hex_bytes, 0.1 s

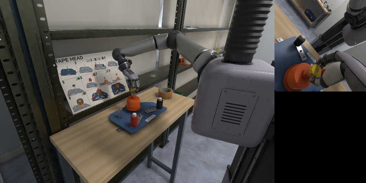R -14 326 743, 0 100 0, 75 0 -66, 28, tips 12 17 105, 20 58 106, 5 57 106, -8 34 56. Base. Camera 1370, 1 41 91, 100 -2 0

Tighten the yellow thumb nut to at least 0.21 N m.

7F98038008017E6A44DB180B84B7F27F27DA7F28017E07F78007FF7EE800800800
